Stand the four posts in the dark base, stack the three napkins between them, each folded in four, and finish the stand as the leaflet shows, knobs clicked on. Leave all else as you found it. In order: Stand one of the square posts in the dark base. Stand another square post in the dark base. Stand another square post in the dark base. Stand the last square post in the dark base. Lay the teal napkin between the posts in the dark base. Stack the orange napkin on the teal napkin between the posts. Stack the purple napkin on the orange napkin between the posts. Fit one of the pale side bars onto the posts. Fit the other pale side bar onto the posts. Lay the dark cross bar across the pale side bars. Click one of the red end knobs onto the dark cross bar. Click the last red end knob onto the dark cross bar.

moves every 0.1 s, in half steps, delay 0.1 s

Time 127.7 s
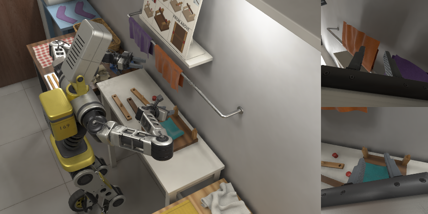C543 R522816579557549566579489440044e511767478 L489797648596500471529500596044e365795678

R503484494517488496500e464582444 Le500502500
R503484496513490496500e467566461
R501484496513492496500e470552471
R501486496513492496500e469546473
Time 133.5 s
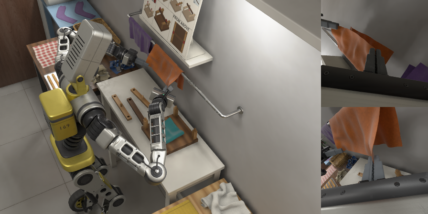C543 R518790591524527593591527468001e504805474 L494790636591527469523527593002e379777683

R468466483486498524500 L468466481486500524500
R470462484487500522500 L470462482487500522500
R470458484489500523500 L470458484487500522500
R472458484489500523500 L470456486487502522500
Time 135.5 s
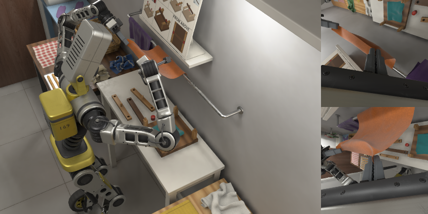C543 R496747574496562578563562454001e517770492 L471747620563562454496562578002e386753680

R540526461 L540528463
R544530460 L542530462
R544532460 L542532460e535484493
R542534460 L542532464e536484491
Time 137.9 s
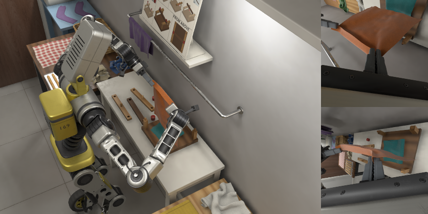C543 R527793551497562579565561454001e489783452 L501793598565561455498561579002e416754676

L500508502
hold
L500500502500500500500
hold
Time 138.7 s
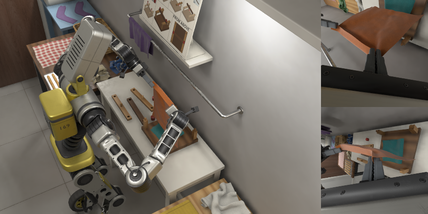C543 R527794551497562579565561454001e488782452 L501795599565561455498561579002e417756676

hold
hold
hold
hold
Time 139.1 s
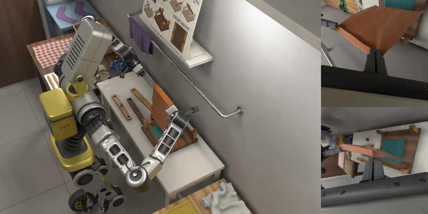C543 R527794551497562579565561454001e488782452 L501795599565561455498561579002e417756676

hold
hold
hold
hold
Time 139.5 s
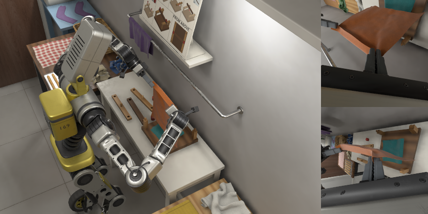C543 R527794551497562579565561454001e488782452 L501795599565561455498561579002e416756676

R496502497 L494500497
R491504495 L489502494
R485508492 L485502494
R483510490 L483504493
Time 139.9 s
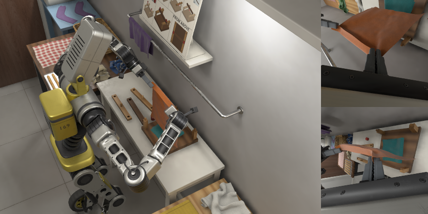C543 R526795550497562579565561454001e487780450 L500795598565561455498561579002e416756676

R483512490 L483506493e494494499
R485512490 L483510491
R487514492 L485510494
R491514493502502500500 L488512496500500502500
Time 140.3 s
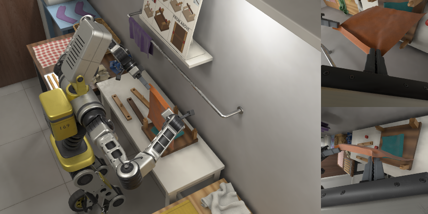C543 R522798548497562579565561454001e481769448 L496796596565561455498561579002e415755676

R495514495 L492514499
R498516498500500498500 L496514499
R504516499 L501514504
R506518499 L503516507
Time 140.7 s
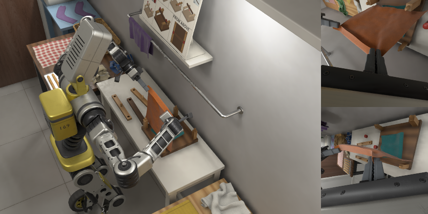C543 R521801548498561579565561455001e478766447 L495799596565561454498561579002e415756677

R512518504 L509518507
R517518507 L513520510
R521520509 L518520513
R525520510 L522520513
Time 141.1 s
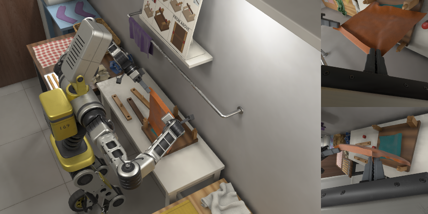C543 R523805549498561579565561455002e481769448 L497803597565561454498561579002e416759677

R527520510 L524520516
R525520510 L522518515
R523518511 L522518513e508502497
R523518509 L522518513
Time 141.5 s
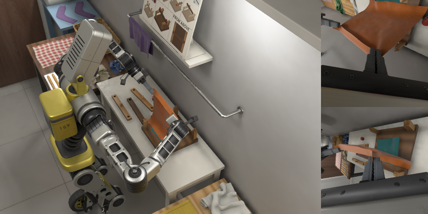C543 R528809552498561579565561455002e486779450 L502807600565561454498561579002e418761677

R523520509 L520518513
R523520509 L520518515
R523518511 L520520515
R525518512 L522520515
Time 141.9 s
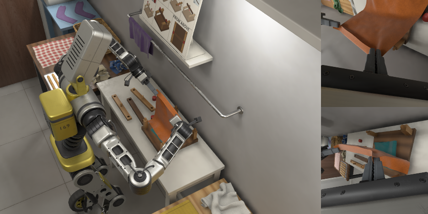C543 R533813554498561579565561455002e490787453 L507811602565561454498561579002e421763677

R525520510 L522518515
R523520509 L520518513
R523518509 L520520513
R523518509 L522520515
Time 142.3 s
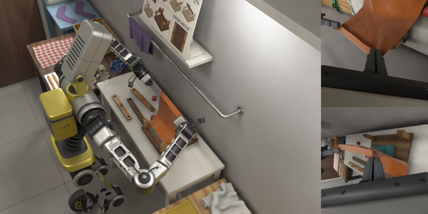C543 R537818557498561579565561455002e493794457 L511816605565561454498561579002e423765676

R525520510 L522520513
R523520509 L520518513
R523520509 L520520515
R523520509 L520520515e511504495
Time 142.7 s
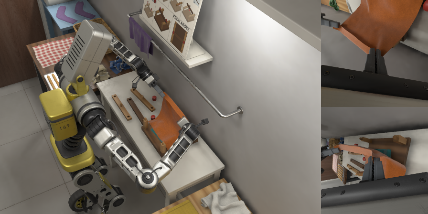C543 R542822559498561579565561455002e496799461 L516820607565561454498561579002e425767675

R523520509 L520520513
R523520509 L522518513
R523520509 L522520515
R523520509 L520520515
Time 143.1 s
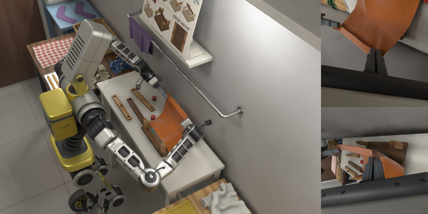C543 R546826561498561579565561455001e498803466 L521824609565561454498561579002e428769674

R521518509 L518518513
R519516507 L516516512
R515512506 L515510510
R512508504 L509508507
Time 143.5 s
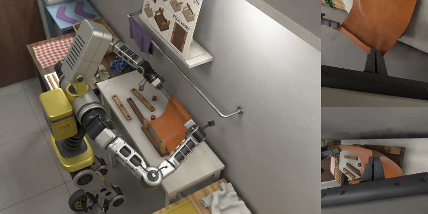C543 R550830563498561579565561455002e500806470 L524828611564561454498561579002e430773673

L505504507
hold
R502500498
hold
L500500502
R501504494498500502500 L498504500
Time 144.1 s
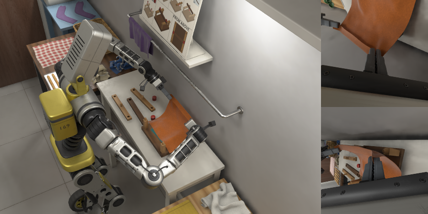C543 R551831564498561579565561455002e501807471 L525829612565561454498561579002e431774673

R497508492 L496510497500500502500
R494512489497502504500 L493516495497500504500
R492514487497502504500 L491518495497498504500
R488516484495502505500 L485518492497498506500
